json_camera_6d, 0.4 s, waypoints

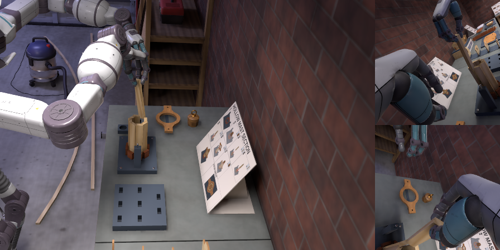R -208 -184 1774, 8 87 49, 59 -43 68, 7, tips 22 43 153, 30 71 154, 6 70 155. L -229 -292 2026, 20 96 18, -51 -6 86, 26, tips 21 -35 153, 30 -81 154, 5 -81 155. Base. Camera 1273, 8 -81 -59
{"right": {"position": [-0.208, -0.184, 1.774], "rotation": [-0.802, -0.233, 0.550, 0.592, -0.435, 0.678], "gripper": 0.007, "thumb": [0.022, 0.043, 0.153], "index": [0.030, 0.071, 0.154], "middle": [0.006, 0.070, 0.155]}, "left": {"position": [-0.229, -0.292, 2.026], "rotation": [-0.838, 0.260, -0.481, -0.510, -0.056, 0.858], "gripper": 0.026, "thumb": [0.021, -0.035, 0.153], "index": [0.030, -0.081, 0.154], "middle": [0.005, -0.081, 0.155]}, "base": [0.000, 0.000, 0.000]}

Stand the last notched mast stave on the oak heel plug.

{"right": {"position": [-0.193, -0.174, 1.768], "rotation": [-0.805, -0.324, 0.497, 0.593, -0.440, 0.674], "gripper": 0.000, "thumb": [0.025, 0.066, 0.145], "index": [0.029, 0.057, 0.149], "middle": [0.007, 0.061, 0.150]}, "left": {"position": [-0.229, -0.292, 2.026], "rotation": [-0.837, 0.260, -0.481, -0.510, -0.056, 0.858], "gripper": 0.026, "thumb": [0.021, -0.035, 0.153], "index": [0.030, -0.082, 0.154], "middle": [0.005, -0.081, 0.155]}, "base": [0.000, 0.000, 0.000]}
